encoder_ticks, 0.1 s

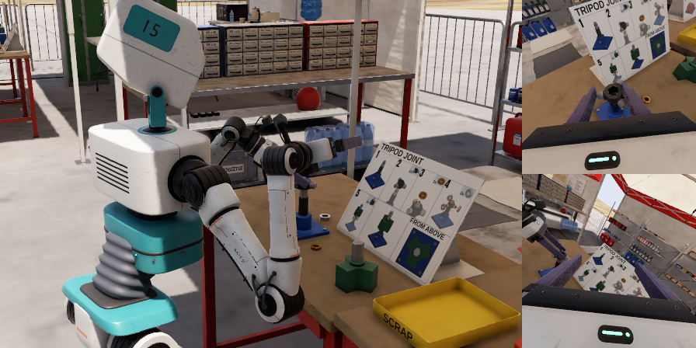R joints 2 47 77 144 -81 88 -12, 338 -363 342, 94 31 -13, 33 -87 36, 128. L joints 52 3 -45 115 -150 89 24, 497 -113 162, 57 -58 -57, -71 -71 1, 61. Torso joints 271. Base. Camera -730 -1340 743, 62 72 -31, 76 -65 0
2074,2585,2924,3683,1124,3053,1914,128,2637,2077,1536,3352,346,3065,2322,61,271,0,0,2048

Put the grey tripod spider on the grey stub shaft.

2074,2585,2924,3684,1125,3054,1914,128,2630,2081,1532,3353,341,3056,2322,52,271,0,0,2048
